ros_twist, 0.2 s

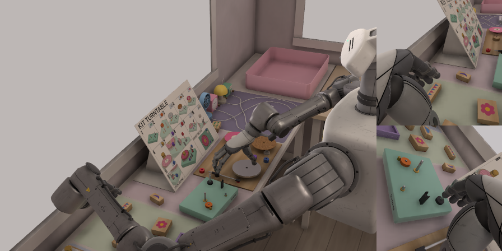R 532 -157 83, 2 3 -100, 63 78 4, 104, tips 7 -25 126, 25 125 128, 6 125 128, -11 126 124. L 676 313 166, -29 -42 -86, -74 67 -8, 104, tips 9 10 133, 25 -112 135, 7 -113 135, -11 -113 131. Base. Camera -202 1037 1114, 53 -67 -51, -80 -60 -5

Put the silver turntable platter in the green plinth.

right_twist: {linear: {x: 0.004, y: -0.223, z: -0.030}, angular: {x: 0.01, y: -0.05, z: -0.59}}
right_gripper: {position: 0.104}
right_thumb: {thumb_x: 0.000, thumb_y: 0.007, thumb_z: 0.005}
right_index: {index_x: 0.000, index_y: -0.008, index_z: 0.001}
right_middle: {middle_x: 0.000, middle_y: -0.008, middle_z: 0.004}
right_ring: {ring_x: 0.000, ring_y: 0.000, ring_z: 0.000}
left_twist: {linear: {x: 0.000, y: 0.000, z: 0.000}, angular: {x: 0.00, y: 0.00, z: 0.00}}
left_gripper: {position: 0.104}
left_thumb: {thumb_x: 0.000, thumb_y: 0.000, thumb_z: 0.000}
left_index: {index_x: 0.000, index_y: 0.000, index_z: 0.000}
left_middle: {middle_x: 0.000, middle_y: 0.000, middle_z: 0.000}
left_ring: {ring_x: 0.000, ring_y: 0.000, ring_z: 0.000}
cmd_vel: {linear: {x: 0.000, y: 0.000}, angular: {z: 0.00}}
